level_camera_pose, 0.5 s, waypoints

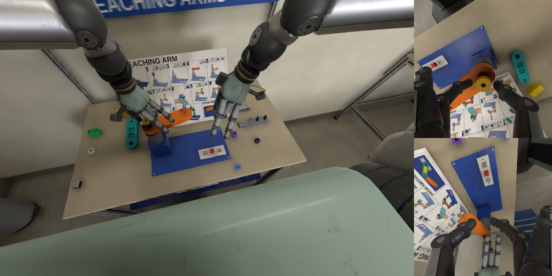R 34 376 326, -41 91 0, 1 0 -100, 23, tips 0 -22 144, 23 101 131, 0 19 146, -23 102 129. L -222 422 323, 1 100 0, -96 1 29, 37, tips 0 28 145, 23 -93 137, 0 -27 146, -23 -94 136. Base. Camera 1487, 0 86 51, 100 0 0
R508594331459591500501500400023t500500500i500500500m500500500r500500500 L444605331501600500404501529037t500500500i500500500m500500500r500500500 B500500500

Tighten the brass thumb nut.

R510594333459591499493496400042t500489500i500502498m500511500 L444606331501600500402501519038t500501500i500490492r500493494
